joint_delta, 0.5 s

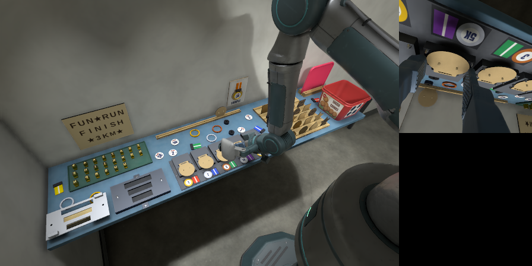R joints 7 64 131 -3 -55 6, 515 -51 37, 65 -4 -76, 16 98 8, 60. Torso joints 211. Base. Camera 195 440 733, 51 -46 -73, -67 -74 0

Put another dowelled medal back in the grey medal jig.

R500503496502501499512
